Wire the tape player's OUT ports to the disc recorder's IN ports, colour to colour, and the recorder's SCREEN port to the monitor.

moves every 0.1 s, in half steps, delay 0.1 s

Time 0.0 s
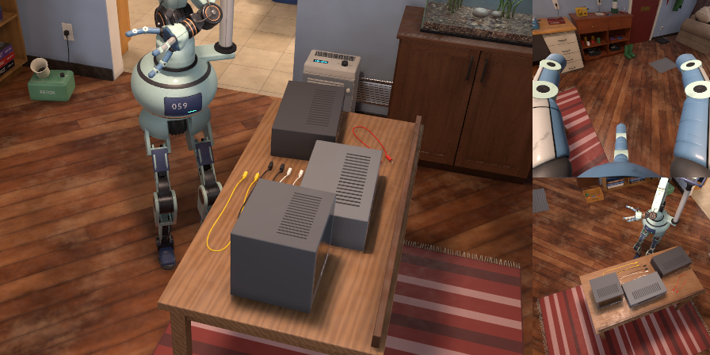C536 R410730725426525437450542575142t500418647i571541647m429541647e424650815

hold
B500499501
B501497504
B501494508
B502490513
B502487517
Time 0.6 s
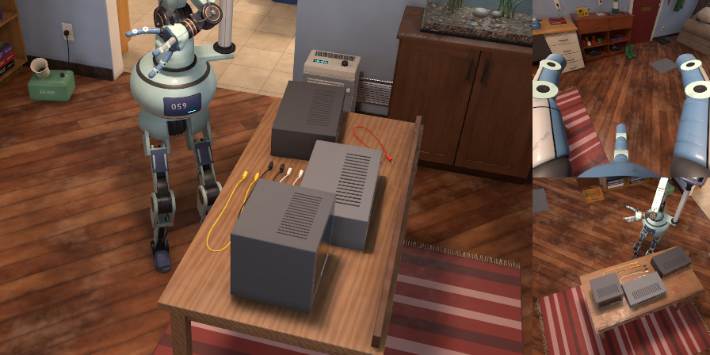C536 R410730724427525436449542575142t500418647i571541647m429541647e423650814

B503485521
B504482524
B504479527
B505476531
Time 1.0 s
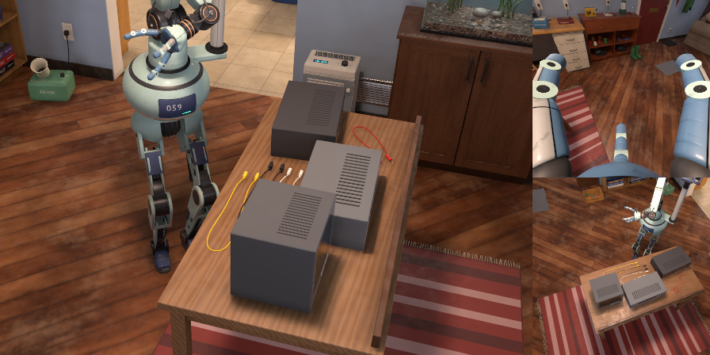C536 R410730721431525432444542572142t500418647i571541647m429541647e418650811

B506474535
B506472538
B506470541
B507468543
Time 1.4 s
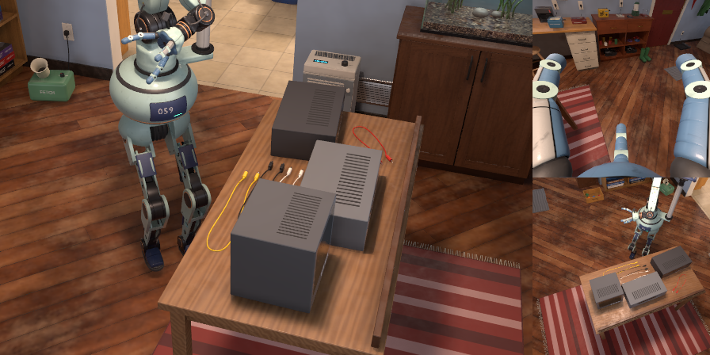C536 R411730713439525425437542565142t500418647i571541647m429541647e409650804

B508466545
B508465547
B508464548
B508463550
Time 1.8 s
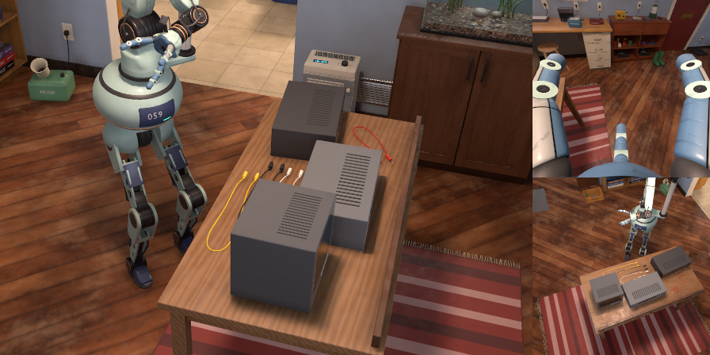C536 R412730704450525417429542556142t500418647i571541647m429541647e398650794

B509462551
B509461552
B509461551
B509461552
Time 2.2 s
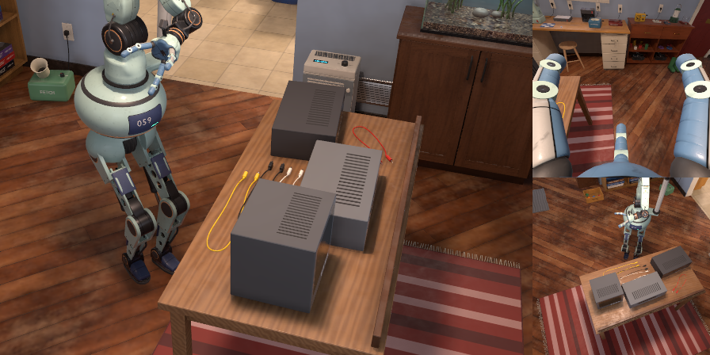C536 R416730695463525410421542544142t500418647i571541647m429541647e388650781

B509462551
B509463551
B508463550
B508464548
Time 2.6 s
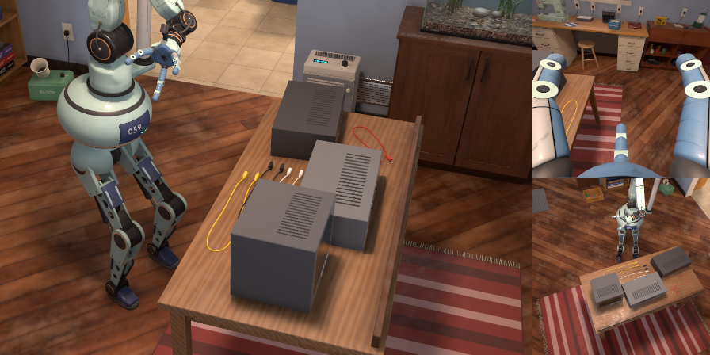C536 R421730686478525406415542531142t500418647i571541647m429541647e380650766

B508465546
B507468543
B507469542
B506471539
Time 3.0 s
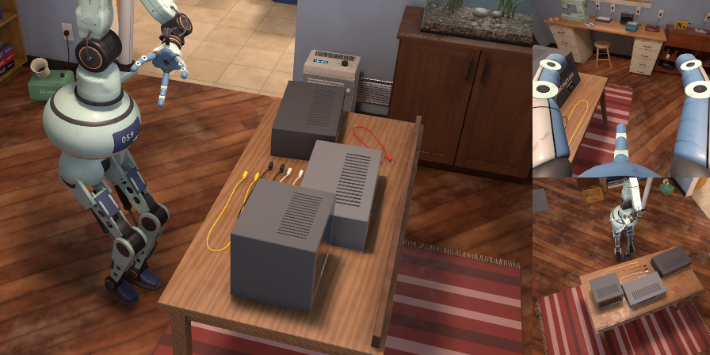C536 R427730678491525404411542519142t500418647i571541647m429541647e375650752

B506472537
B505475533
B505478530
B504481527
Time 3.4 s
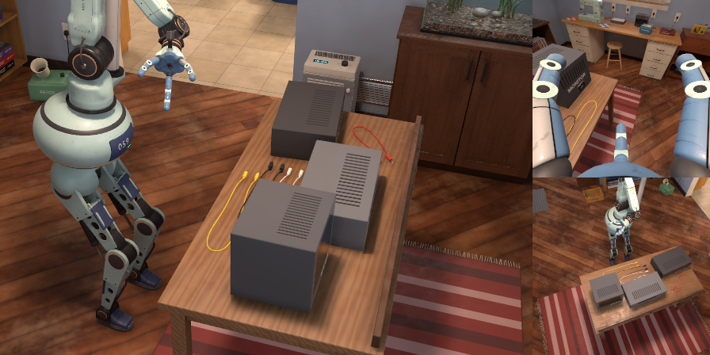C536 R433730673502525403410542509142t500418647i571541647m429541647e372650741

B503483523
B503486519
B502489515
B501492511
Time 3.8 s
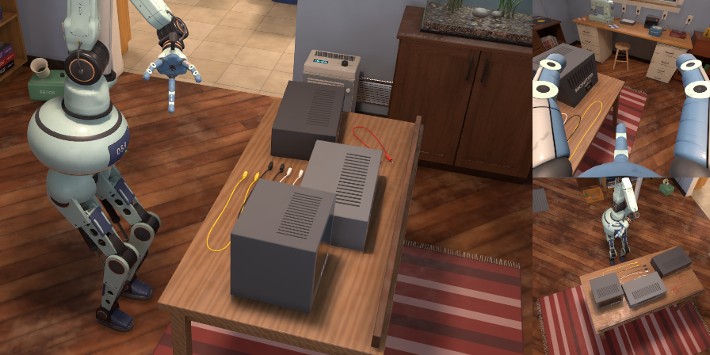C536 R436730670509525404409542502142t500418647i571541647m429541647e372650733

B501495506
hold
hold
hold
